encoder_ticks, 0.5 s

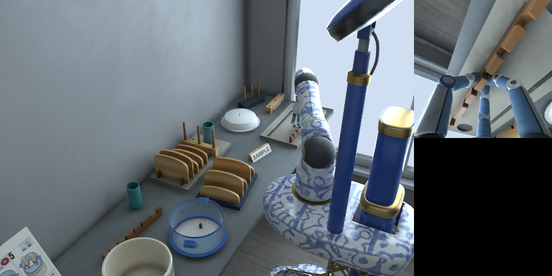R joints 61 66 -11 54 11 60 -69, 315 -567 40, -1 -1 -100, 100 -4 -1, 5, tips 0 -14 145, 5 7 142, -5 7 142. Torso joints 514. Base. Camera -246 1179 1133, 46 -71 -54, -86 -51 -5
2736,2798,1918,2667,2177,2732,1265,5,0,-14,145,5,7,142,-5,7,142,514,0,0,2048

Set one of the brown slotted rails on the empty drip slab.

2736,2803,1917,2662,2176,2733,1267,7,0,-16,145,6,7,142,-6,8,142,514,0,0,2048
